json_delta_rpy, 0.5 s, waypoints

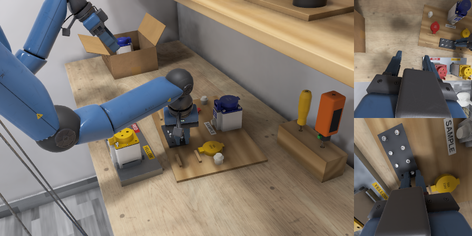R 543 -41 33, 7 23 -97, 95 -30 0, 17. L 441 279 258, 52 -7 -85, -14 -99 0, 58. Base. Camera 264 -786 614, 28 79 -54, 92 -38 -7

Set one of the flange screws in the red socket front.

{"right": {"position": {"x": 0.5, "y": -0.2, "z": 0.2}, "rotation": {"roll": 0.5, "pitch": 0.1, "yaw": 0.0}, "grip": 0.07}, "left": {"position": {"x": -0.1, "y": 0.1, "z": 0.1}}, "base": {"forward": -0.1, "left": 0.0, "turn_left": 0.0}}
